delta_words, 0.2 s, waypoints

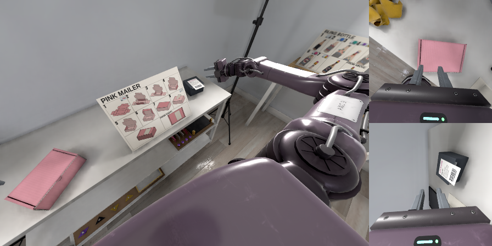R 138 405 686, -68 46 57, 35 89 -30, 30. L -591 424 61, -12 97 21, 24 -18 96, 36. Base. Head -33 53. Camera 612, 0 80 61, 100 0 0

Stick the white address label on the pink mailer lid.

R right 16 down 54 away 2 tipaway 2 ccw 2 tipleft 2 L right 0 tipaway 0 B500500500 E501500
